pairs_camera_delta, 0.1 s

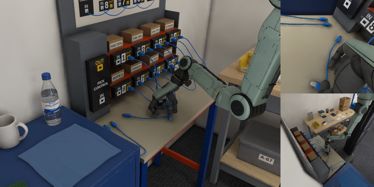R 112 102 1261, 8 95 30, -99 5 9, 20, tips 22 28 129, 23 84 131, 8 52 89, -14 48 80. Base. Camera 714, 2 -88 -48

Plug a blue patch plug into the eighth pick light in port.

position x=+3 y=+4 z=+1 rotation rx=+0.4 ry=+0.2 rz=-0.1 thumb thumb_x=+0 thumb_y=+0 thumb_z=+0 index index_x=+0 index_y=+0 index_z=+0 middle middle_x=+0 middle_y=+0 middle_z=+0 ring ring_x=+0 ring_y=+0 ring_z=+0
